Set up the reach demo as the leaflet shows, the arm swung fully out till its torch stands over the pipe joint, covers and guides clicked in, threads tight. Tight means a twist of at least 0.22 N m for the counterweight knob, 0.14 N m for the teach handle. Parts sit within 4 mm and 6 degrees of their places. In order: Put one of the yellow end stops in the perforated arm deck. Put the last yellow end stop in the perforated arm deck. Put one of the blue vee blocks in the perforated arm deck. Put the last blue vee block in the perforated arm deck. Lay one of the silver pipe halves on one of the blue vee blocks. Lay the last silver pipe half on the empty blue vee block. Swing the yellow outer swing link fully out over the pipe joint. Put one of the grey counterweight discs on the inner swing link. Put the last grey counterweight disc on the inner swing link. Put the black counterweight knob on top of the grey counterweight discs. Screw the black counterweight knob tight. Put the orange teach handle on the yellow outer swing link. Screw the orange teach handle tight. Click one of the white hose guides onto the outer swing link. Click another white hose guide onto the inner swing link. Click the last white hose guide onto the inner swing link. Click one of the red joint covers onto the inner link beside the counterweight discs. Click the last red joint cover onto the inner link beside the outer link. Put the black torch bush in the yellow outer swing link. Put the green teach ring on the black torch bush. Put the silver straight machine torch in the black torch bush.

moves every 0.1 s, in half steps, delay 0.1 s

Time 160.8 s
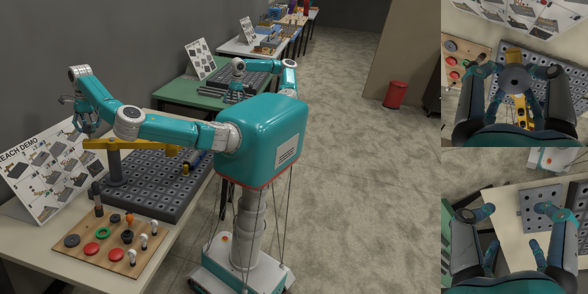C530 R535673680500600500405500470080t500453623i547500623m500547623r453500623e605625693 L381653532501600499429502571048t500531623i531500623m500470623r470500623e433622488

Li478502492r521502492
Li478502492r521502492
L501502498i478502492r521502492
L501512498i478502492r521502492
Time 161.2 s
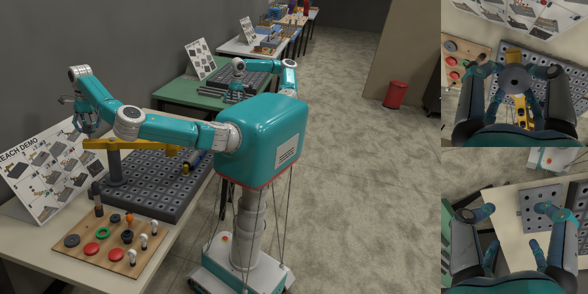C530 R535673680500600500405500470080t500453623i547500623m500547623r453500623e605625693 L381653532501600499429501571048t500531623i531500623m500470623r470500623e433622488

L501518498i478502492r521502492
L503516500i478502492r521502492
L503510500i478502492r521502492
Li478503492r521503492
